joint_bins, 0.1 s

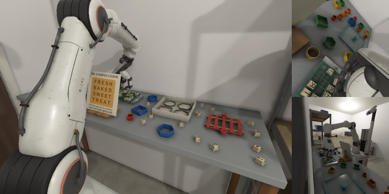R joints -17 31 75 6 73 -109, 672 262 867, 16 -19 -97, -3 98 -20, 0, tips 24 51 155, 26 80 157, 9 64 89, -15 61 80, -31 59 72. Torso joints 355. Base. Camera -25 -268 1189, 81 44 -39, 47 -88 -2

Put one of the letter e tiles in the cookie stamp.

128 128 128 128 128 128 0 128 128 128 128 128 128 128 128 128 128 128 128 128 128 128 128 128 128 128
